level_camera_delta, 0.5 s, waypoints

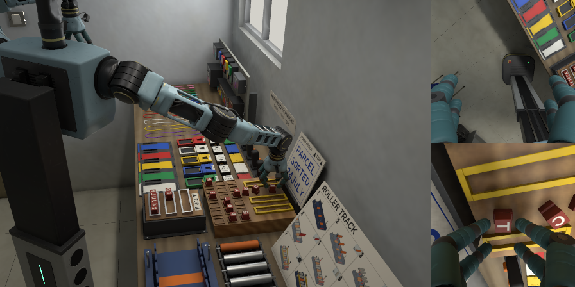R 234 878 1272, 0 98 20, -100 0 -2, 30, tips 19 -23 131, 19 23 131, -19 23 131, -19 -23 131. L -510 446 1472, 0 100 0, 91 0 -42, 112, tips 19 66 131, 19 -66 131, -19 -66 131, -19 66 131. Base. Camera 911, 1 49 87, 100 -2 0

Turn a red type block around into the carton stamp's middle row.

R500500500500500500485t500508500i500492500m500493500r500508500 L500500500
